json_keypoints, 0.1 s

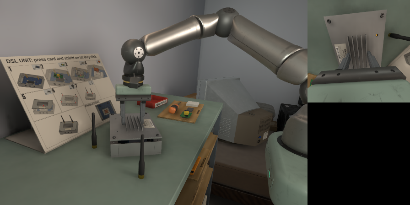R 557 86 70, 0 0 -100, 80 60 0, 51. Base. Camera 228 651 322, 39 -88 -28, -91 -42 4
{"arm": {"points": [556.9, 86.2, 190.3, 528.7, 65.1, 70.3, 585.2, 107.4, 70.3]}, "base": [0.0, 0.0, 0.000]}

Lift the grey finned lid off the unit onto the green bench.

{"arm": {"points": [556.8, 86.1, 197.3, 532.7, 68.1, 77.3, 581.2, 104.4, 77.4]}}
